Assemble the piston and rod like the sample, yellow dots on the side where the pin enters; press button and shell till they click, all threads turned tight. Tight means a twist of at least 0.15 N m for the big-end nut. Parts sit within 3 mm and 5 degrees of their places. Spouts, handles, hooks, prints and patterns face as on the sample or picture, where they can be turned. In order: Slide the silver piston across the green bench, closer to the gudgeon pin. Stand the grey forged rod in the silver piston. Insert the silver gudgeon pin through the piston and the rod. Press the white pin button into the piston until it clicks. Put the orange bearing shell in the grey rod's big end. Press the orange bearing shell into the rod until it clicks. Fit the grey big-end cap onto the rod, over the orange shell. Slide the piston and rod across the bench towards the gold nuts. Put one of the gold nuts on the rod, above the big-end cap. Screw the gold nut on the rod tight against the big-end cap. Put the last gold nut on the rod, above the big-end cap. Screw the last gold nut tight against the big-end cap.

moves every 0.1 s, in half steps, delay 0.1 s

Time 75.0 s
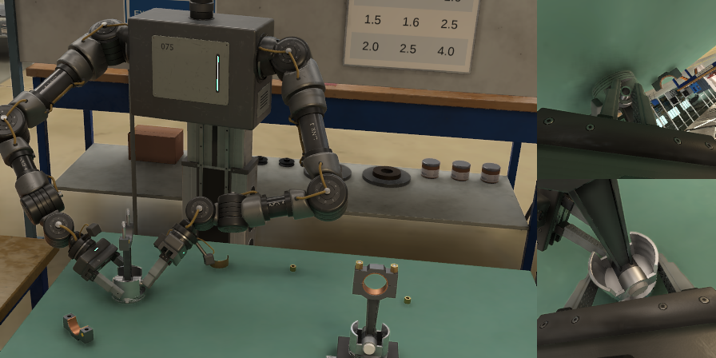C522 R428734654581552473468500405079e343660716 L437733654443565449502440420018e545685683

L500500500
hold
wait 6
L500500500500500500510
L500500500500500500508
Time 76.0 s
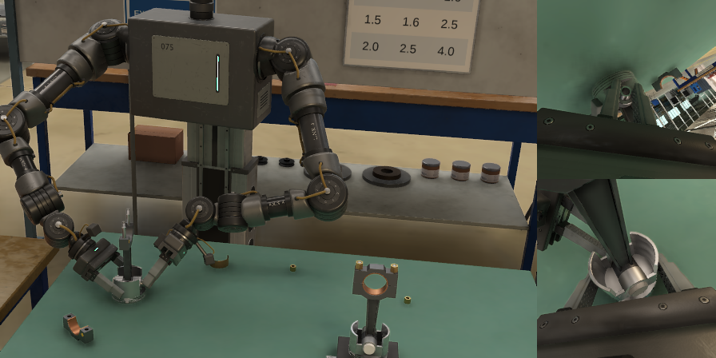C522 R428734654581552473468500405079e343660716 L437733654443565450502440420018e545685683

hold
hold
hold
hold
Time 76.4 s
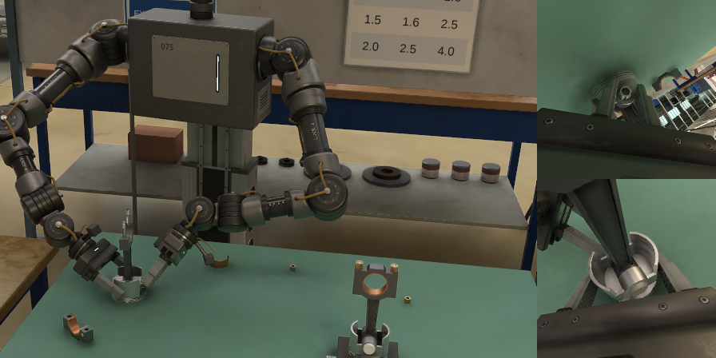C522 R429734654581552473468500405079e343660716 L437733654443565450502440420026e545685683

hold
R500500500
hold
hold
hold
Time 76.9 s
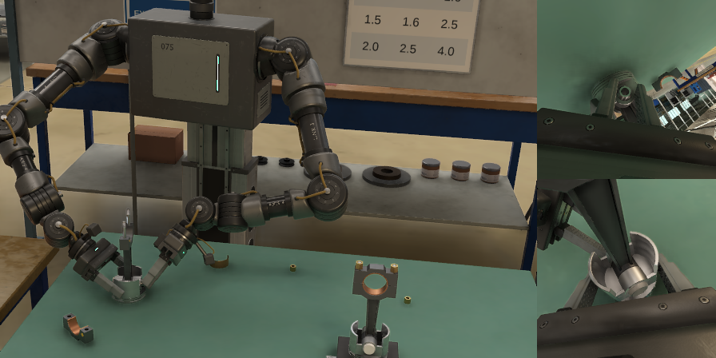C522 R428734654581552473469500405079e343660716 L437733654443565450502440420026e545685682

hold
R500500500
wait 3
R500500500500500500527
hold
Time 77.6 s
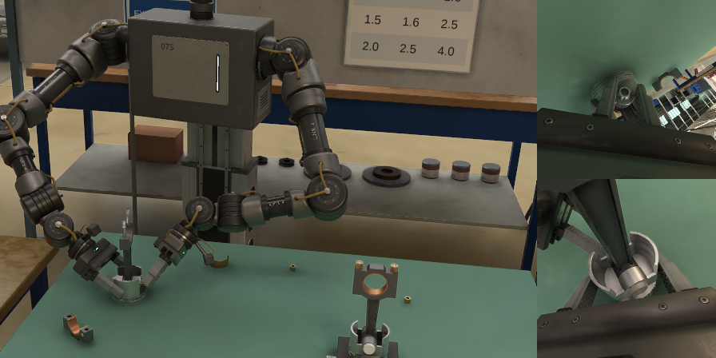C522 R428734654581552473469500405079e343660716 L437733654443565450502440420026e545685682

hold
hold
R500500500
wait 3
R494494502 L510494503504500499500
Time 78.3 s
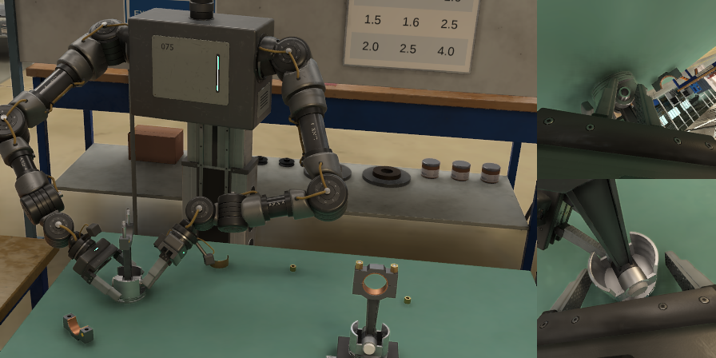C522 R428734654581552473469500405106e343660716 L437733654443565450502440420026e545685682

R487488505 L520488507508500499500
R473480508 L531480509513500499500
R460474513 L539474511515500501500
R448468520500502500500 L536474510513500499500
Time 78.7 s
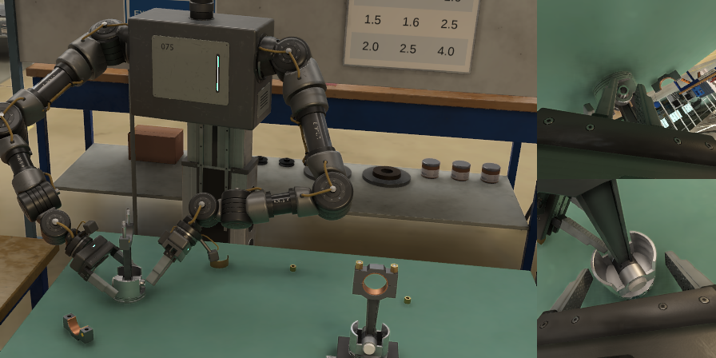C522 R425732656581552473469500405106e338656718 L442730655444568454502445416026e551681681

R443468529501506502500 L527480509510500498500
R442472538503516503500
R443482548504528505460 L503496503
R449494561505540507460
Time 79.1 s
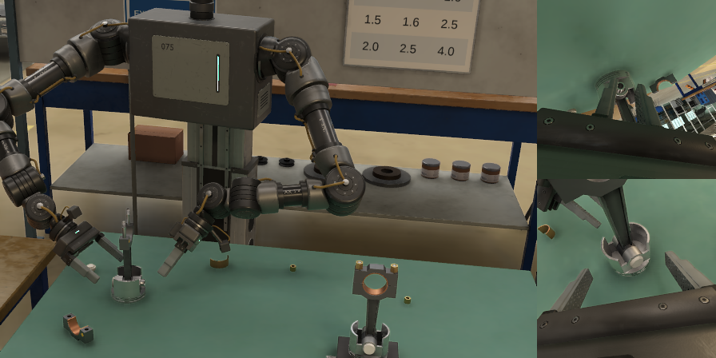C522 R413726662578554467461501408106e325652730 L446727657444571458501450413026e554679680

R452500570505548507460
R452504576504554505460 L500500500
R452506576503556503460
R456506569501552502500
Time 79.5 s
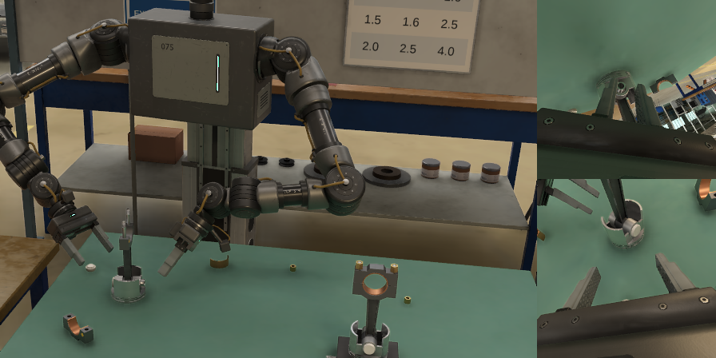C522 R402726677559558444431501428067e316655750 L447727657444571458501450413026e554679680

R461506560501544502500e488522573
R474504542498530501500e495516549
R484502525498520501500e499514530
R492502512e502510516
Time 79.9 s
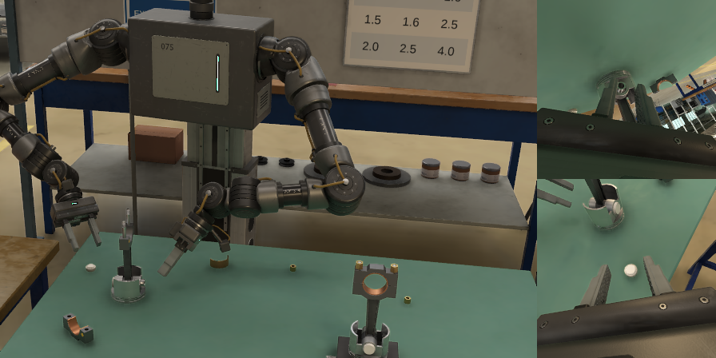C522 R395726688541559430414500449048e315658762 L447727657444571458501450413026e554679680

hold
R499500498500500500500
hold
hold
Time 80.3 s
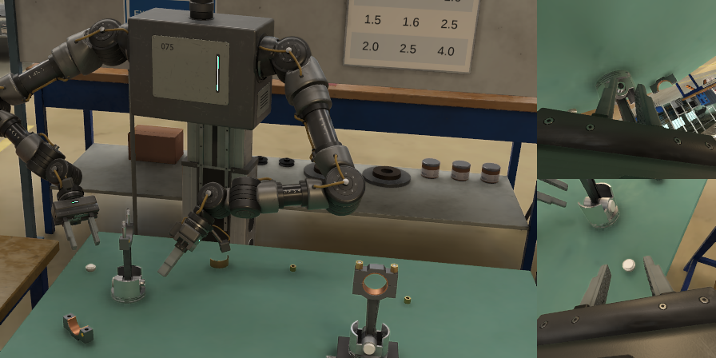C522 R395727689539559429412500452048e315659763 L446727657444571458501450413026e553679680

R505508496
R507518491
R512532482
R516540475
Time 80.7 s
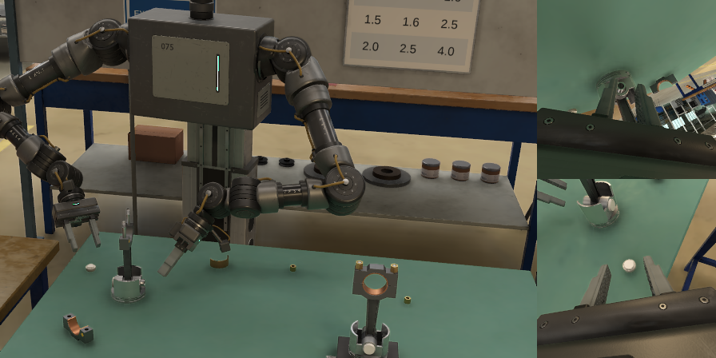C522 R395729688539559429412500452048e316661761 L447727657444571458501450413026e553679680

R515540477
R510534481
R506522489
R504512494
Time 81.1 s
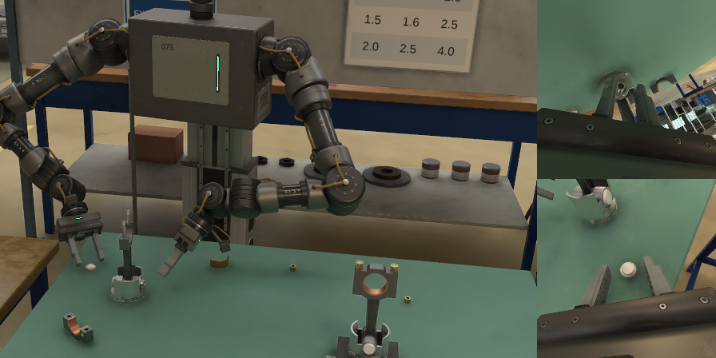C522 R398737683539559429412500452048e320666757 L447727657444571458501450413026e553679680

R503504497
hold
hold
R500500500500500500461
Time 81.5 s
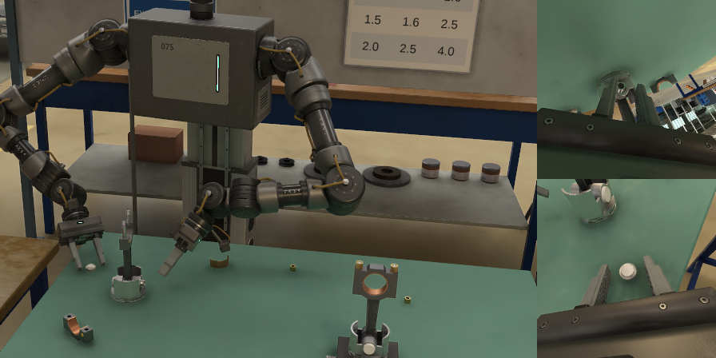C522 R399738682539559429412500452048e321667757 L447727657444571458501450413026e553679680

hold
hold
hold
hold
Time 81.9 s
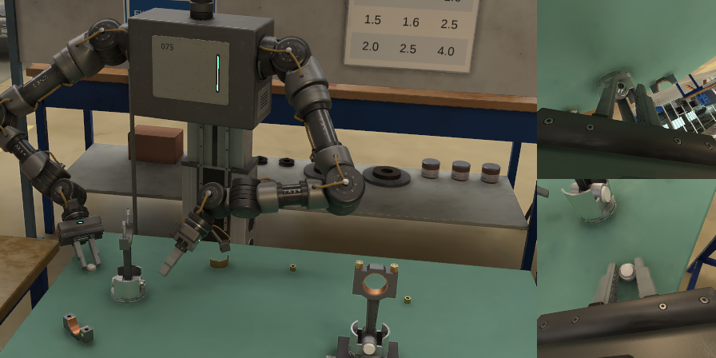C522 R399738682539559429412500452022e321667757 L447727657444571458501450413026e553679680

hold
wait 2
R501492502 L498492507504502505500
R501482502501502497500 L493482516511504511500
R506470500503506490500 L490464530518506519500
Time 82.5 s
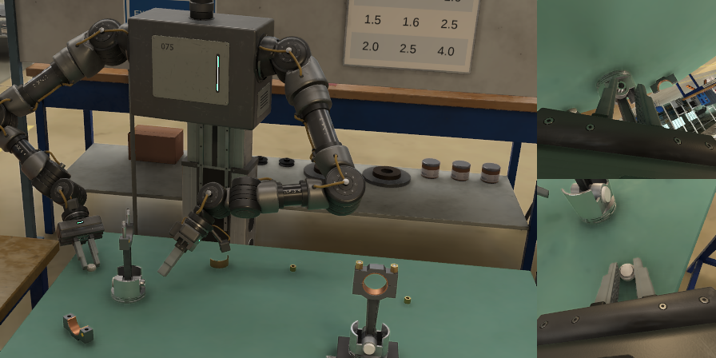C522 R399737683539559429412500452021e320666757 L446726658442571460502452412026e554678680

R515458501504512481500 L487448544527508524522
R526446501505518470500 L483436556535510529500
R533440502507524458500 L479426562542512531500e521468481
R539438500511528451500 L479422566545514532500e519468482
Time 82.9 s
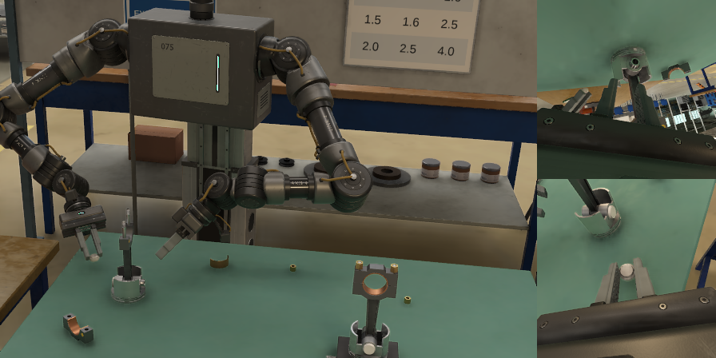C522 R403727683541554427409517461021e320666758 L443715667428566478503472404040e559673677

R541438501513528446500e507512502 L480422564546516529500
R544438502514528443500e510514498 L483428560542516526500
R544440502514526443500 L485436551537512522500
R544438502514526441500 L489454539527510515500
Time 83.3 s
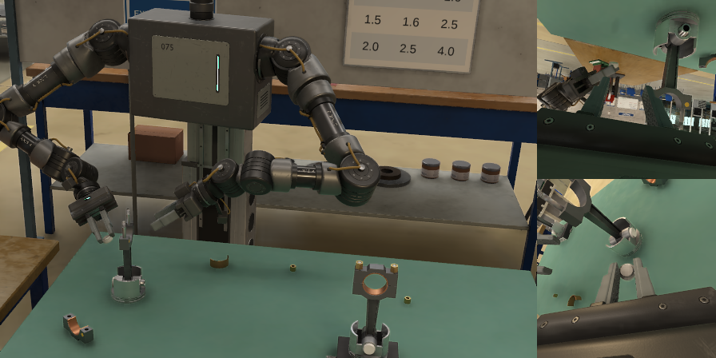C522 R411715683545545423417554483021e322669759 L439699680415553505496502400048e561669675

R544438502515524440500 L494470524517508511500
R543438500515522440500 L498486511508504505500
R541440501516518442500 L499496503
R537446503514516447500
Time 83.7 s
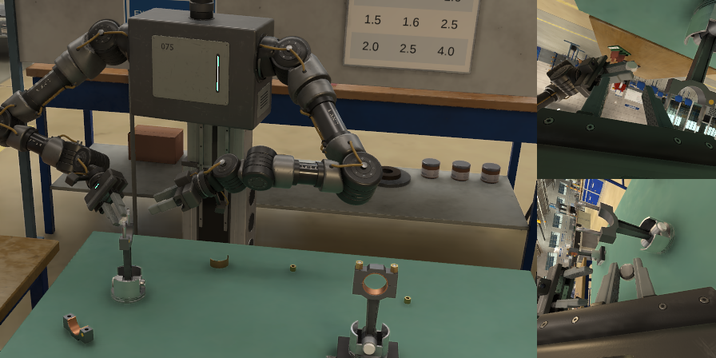C522 R420702683549533419447585503021e326675759 L438694685412546514492513401048e561668675

R531454503513512456500e522522491
R522466502509510467500e518516491
R514478499505506479500e512510493
hold
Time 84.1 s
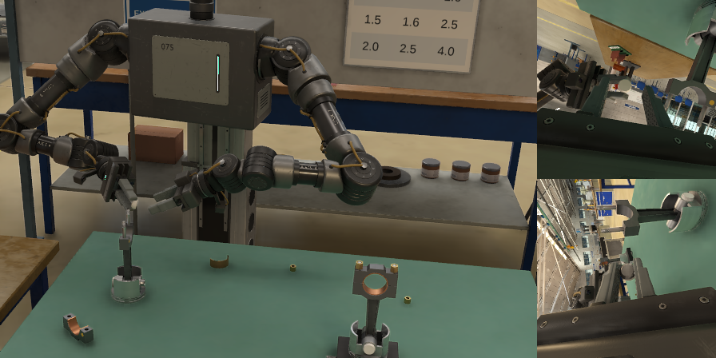C522 R426693684550525417474596514021e330678757 L438694684412546514491513401048e561668675

R503496501501500497500
hold
R500500500
hold
